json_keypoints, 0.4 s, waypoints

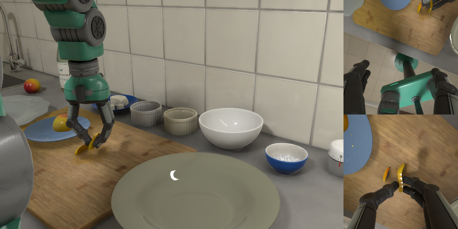R 582 -224 59, 0 0 -100, -12 -99 0, 5, tips 0 -12 145, 12 10 147, -12 10 146. L 435 -31 250, 0 0 -100, -40 -91 0, 126, tips 0 75 145, 12 -74 147, -12 -74 147. Camera -93 -395 377, 93 -1 -37, -2 -100 -3
{"right": {"points": [581.8, -224.7, 178.8, 583.6, -212.0, 58.8, 580.7, -237.0, 58.8], "thumb": [0.0, -12.1, 145.3], "index": [11.5, 10.1, 146.6], "middle": [-11.5, 10.2, 146.0]}, "left": {"points": [435.2, -30.6, 369.6, 405.7, -97.5, 249.6, 464.8, 36.1, 249.5], "thumb": [0.0, 75.1, 145.4], "index": [11.5, -74.1, 146.5], "middle": [-11.5, -74.1, 146.5]}}

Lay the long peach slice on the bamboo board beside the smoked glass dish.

{"right": {"points": [580.0, -293.5, 181.3, 583.7, -283.0, 61.3, 576.8, -304.4, 61.3], "thumb": [0.0, -10.5, 144.7], "index": [11.5, 9.1, 146.0], "middle": [-11.5, 9.2, 145.7]}}
